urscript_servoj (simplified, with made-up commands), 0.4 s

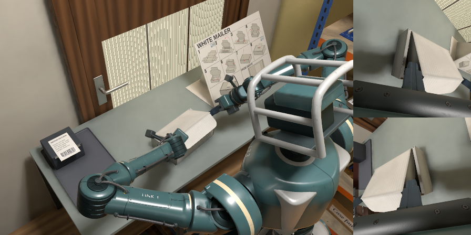R joints 117 55 -124 130 -114 36 -91, 444 -116 109, 48 47 -74, 11 -87 -48, 0. L joints 111 51 -117 137 50 -51 116, 421 99 108, 57 -37 -74, 7 -87 49, 0. Torso joints 394. Base. Camera -208 584 1059, 54 -44 -72, -63 -78 1
right: servoj([2.0442, 0.9581, -2.1674, 2.2647, -1.9934, 0.6270, -1.5916])
right: rq_move(255)
left: servoj([1.9368, 0.8926, -2.0404, 2.3973, 0.8699, -0.8922, 2.0302])
left: rq_move(255)
set_torso([0.394])
set_base([0.000, 0.000, 0.0000])

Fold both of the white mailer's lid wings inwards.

right: servoj([2.0412, 1.0333, -2.1689, 2.2541, -1.8919, 0.6206, -1.7911])
right: rq_move(254)
left: servoj([1.9692, 0.9773, -2.0891, 2.4149, 0.9020, -0.8403, 1.9056])
set_base([0.000, 0.000, 0.0003])
